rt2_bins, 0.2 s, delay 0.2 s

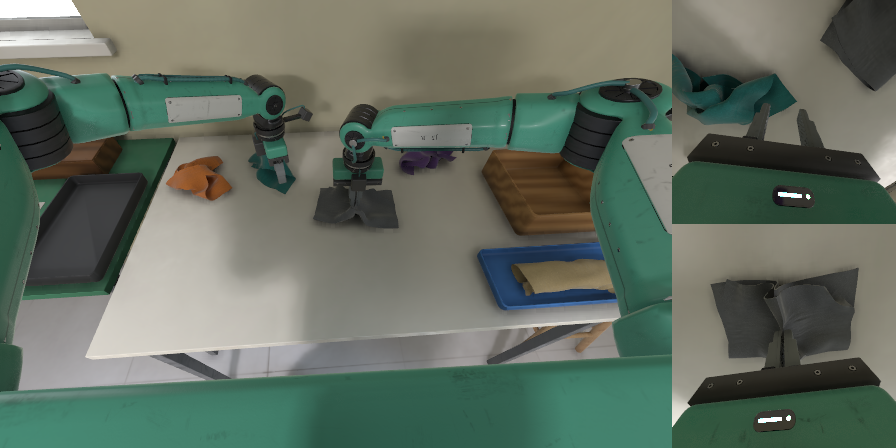R 605 -75 41, 0 0 -100, -1 -100 0, 3. L 696 118 61, 0 0 -100, -96 -28 0, 41. Head -3 53. Camera 131 -4 576, 60 -3 -80, -5 -100 0

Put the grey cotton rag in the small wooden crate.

0 129 126 145 128 128 128 249 128 128 128 128 128 128 160 128 128
